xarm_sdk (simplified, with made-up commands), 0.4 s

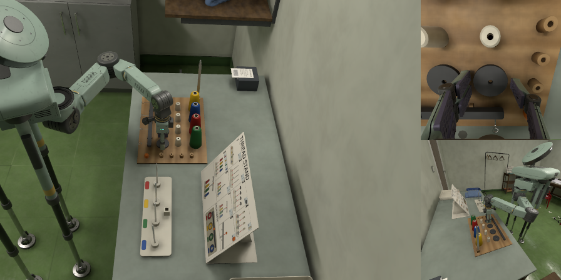R 616 -84 835, 0 0 -100, -36 -93 0, 64. Base. Camera 230 -1210 2187, 33 58 -74, 91 -41 8
arm.set_servo_cartesian([616.4, -83.7, 834.5, 180.0, -0.1, -20.9])
arm.set_gripper_position(452)
base.move(0.0, 0.0, 0.0)

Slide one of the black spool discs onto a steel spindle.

arm.set_servo_cartesian([616.7, -83.7, 827.4, 180.0, -0.2, -20.8])
base.move(-0.1, 0.1, 0.0)
